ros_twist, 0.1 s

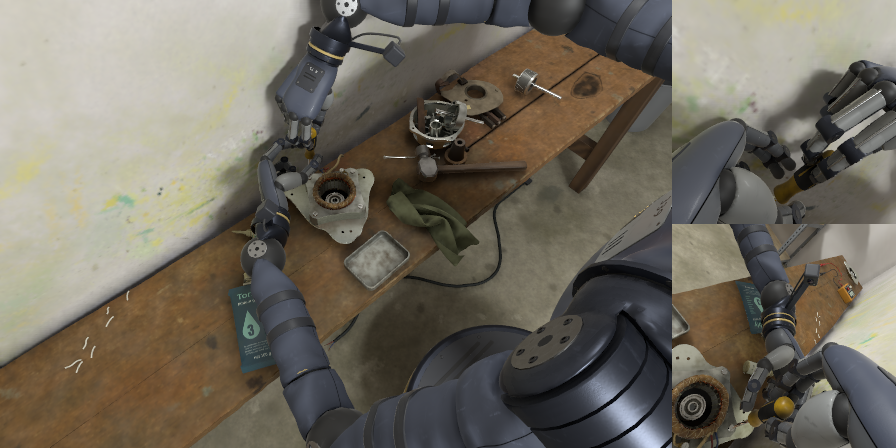R 594 89 191, 15 1 -99, -27 96 -3, 14, tips 15 32 124, 24 61 125, 6 60 125, -10 43 56, -22 42 51. L 601 95 147, 7 -100 -6, -99 -6 -14, 29, tips 15 -24 124, 24 -69 125, 7 -69 125, -10 -40 66, -21 -39 59. Base. Camera 137 405 783, 41 -33 -85, -66 -75 -3

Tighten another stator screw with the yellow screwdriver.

right_twist: {linear: {x: -0.006, y: -0.014, z: -0.012}, angular: {x: 0.23, y: 0.06, z: -1.45}}
right_gripper: {position: 0.000}
right_thumb: {thumb_x: 0.000, thumb_y: 0.000, thumb_z: 0.000}
right_index: {index_x: 0.000, index_y: 0.000, index_z: 0.000}
right_middle: {middle_x: 0.000, middle_y: 0.000, middle_z: 0.000}
right_ring: {ring_x: 0.000, ring_y: 0.000, ring_z: 0.000}
right_little: {little_x: 0.000, little_y: 0.000, little_z: 0.000}
left_twist: {linear: {x: 0.000, y: 0.000, z: 0.000}, angular: {x: 0.00, y: 0.00, z: 0.00}}
left_gripper: {position: 0.030}
left_thumb: {thumb_x: 0.000, thumb_y: 0.000, thumb_z: 0.000}
left_index: {index_x: 0.000, index_y: 0.000, index_z: 0.000}
left_middle: {middle_x: 0.000, middle_y: 0.000, middle_z: 0.000}
left_ring: {ring_x: 0.000, ring_y: 0.000, ring_z: 0.000}
left_little: {little_x: 0.000, little_y: 0.000, little_z: 0.000}
cmd_vel: {linear: {x: 0.000, y: 0.000}, angular: {z: 0.00}}
